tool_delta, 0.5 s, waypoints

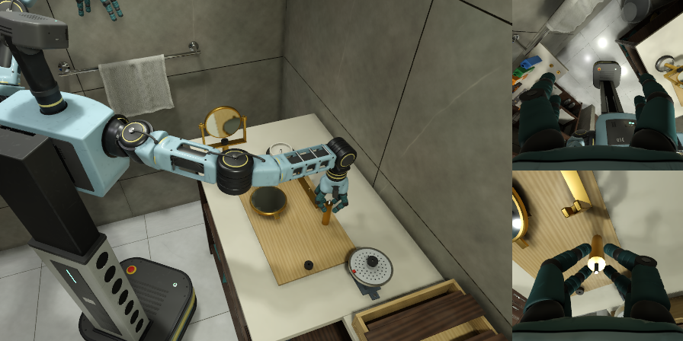R 225 882 740, -1 100 0, 100 1 -9, 16, tips 19 -16 131, 19 16 131, -19 16 131, -19 -16 131. L -542 472 1264, 0 100 0, 94 0 -33, 112, tips 19 66 131, 19 -66 131, -19 -66 131, -19 66 131. Base. Camera 986, -1 70 71, 100 1 0

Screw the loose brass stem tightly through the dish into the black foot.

R500500508500500500501t500500500i500500501m500500500r500500500 L500500500500500500500 B500500500
